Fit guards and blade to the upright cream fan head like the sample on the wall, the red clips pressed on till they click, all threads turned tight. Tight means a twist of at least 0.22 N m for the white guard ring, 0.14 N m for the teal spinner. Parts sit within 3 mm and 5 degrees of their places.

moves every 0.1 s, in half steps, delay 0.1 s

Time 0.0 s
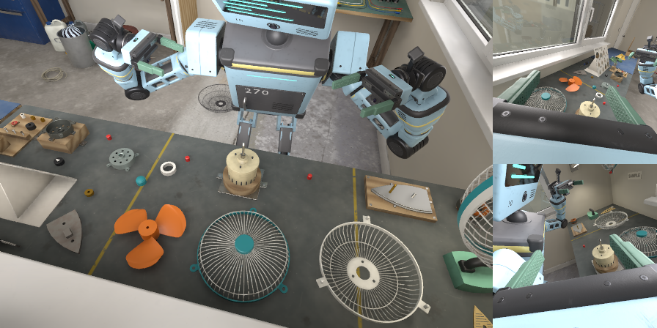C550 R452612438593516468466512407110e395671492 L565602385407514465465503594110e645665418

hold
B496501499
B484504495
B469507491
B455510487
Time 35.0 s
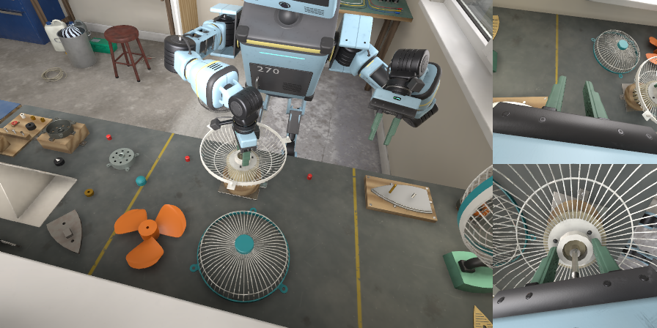C550 R505674400499600501482499598055e453616457 L596633381471571436409500541030e656651442

R500500500500588500500
R500500498500544500500
hold
R500500498498502500500
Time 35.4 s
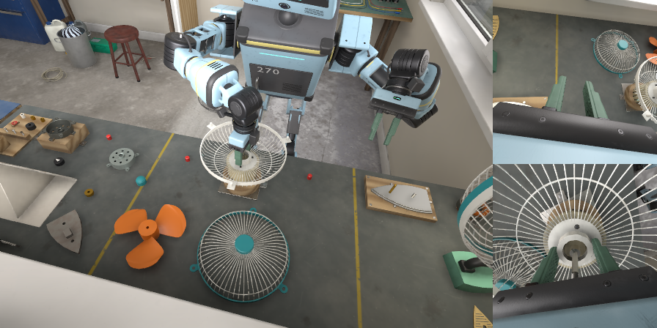C550 R505674401499600501541499591055e453614457 L596633381471571436409500541030e656651442

hold
hold
R500500498500500500511
hold
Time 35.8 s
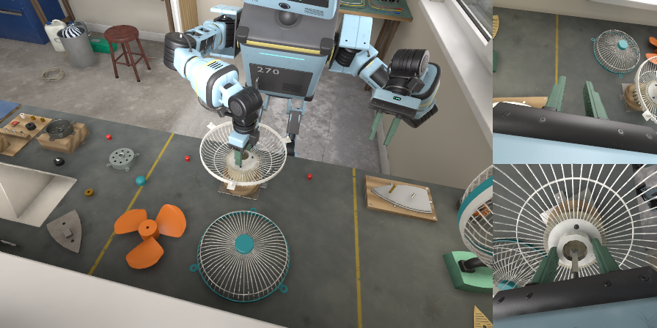C550 R505674401499600501542499591055e453614457 L596633381471571436409500541030e656651442

hold
hold
R502500501498474500500
R500500502498430500500
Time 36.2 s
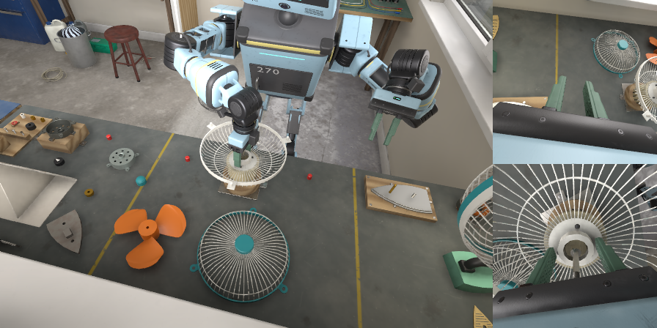C550 R505674400499600501540500592066e453614457 L596633381471571436409500541030e656651442

R500500500500400500500
R500500500500390500500
R500502500500388500500
R500500500500386500500e498506500
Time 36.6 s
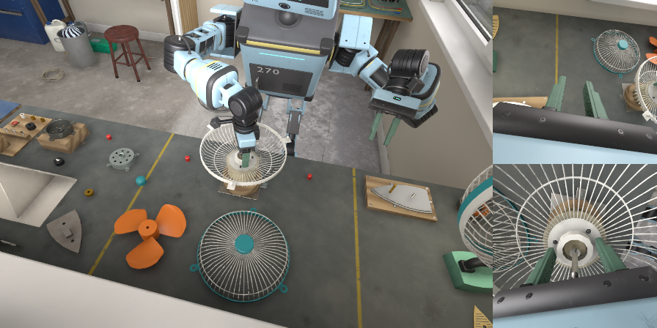C550 R505674400499600500469499595066e452616457 L596633380471571436409500541030e656651442

R498500500500386500500
R500500500500386500500
R500500500500388500500
R500500500498388500500
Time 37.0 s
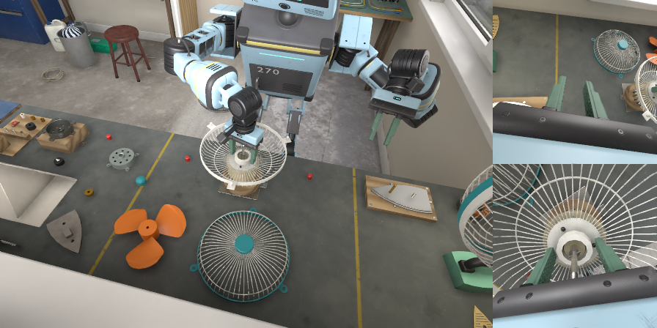C550 R505674400499600501409499541066e452618456 L596633381471571436409500541030e656651442

R500500500498388500500
R500500500500388500500e500500500
R500500500500388500500
R500500500500388500500
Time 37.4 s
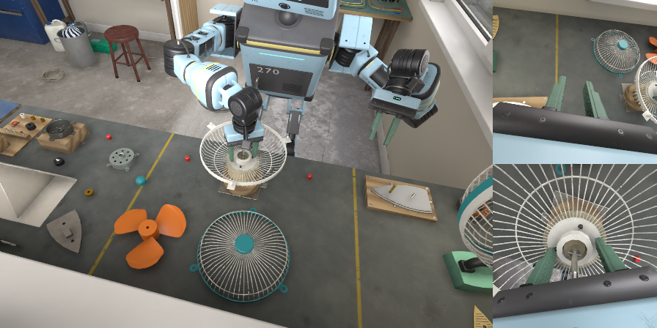C550 R505674400499600501408500460066e452619456 L596633381471571436409500541030e656651442

R500502500500386500500
R500500500500386500500
R500498500500386500500
R500500500500386500500
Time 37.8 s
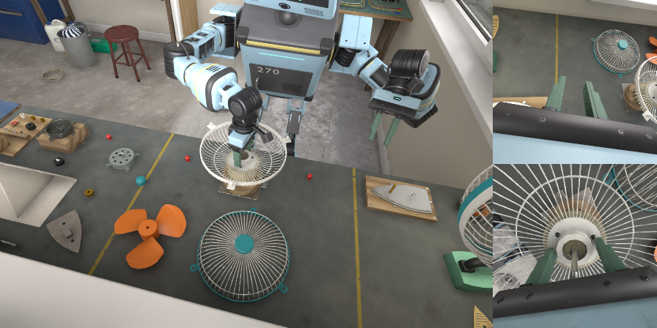C550 R505674400499600501467501405066e452621456 L596633381471571436409500541030e656651442

R500502500500386500500
R500500500498386500500
R500500500498386500500e498500500
R500500500500388500500
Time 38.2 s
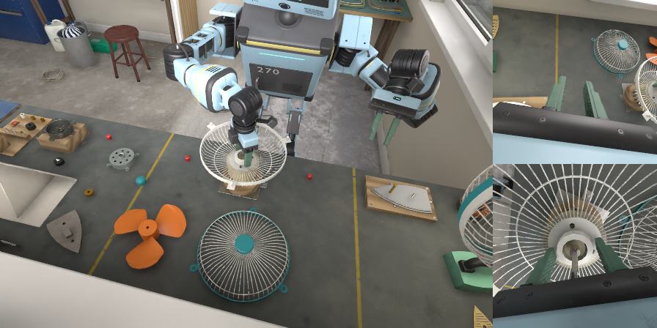C550 R505674400499600500549501413066e452622456 L596633380471571436409500541030e656651442

R500500500500388500500
R500500500500388500500
R498500500500388500500
R500500500500388500500
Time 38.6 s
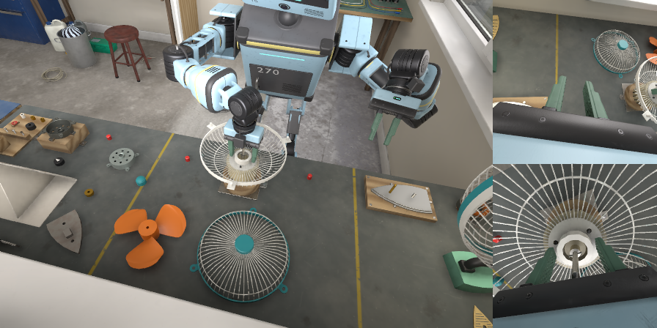C550 R505674401499600500597501478066e451623456 L596633381471571436409500541030e656652442

R500500500500388500500e502496500
R500500500500386500500
R500500498500412500500
R500502500500456500500
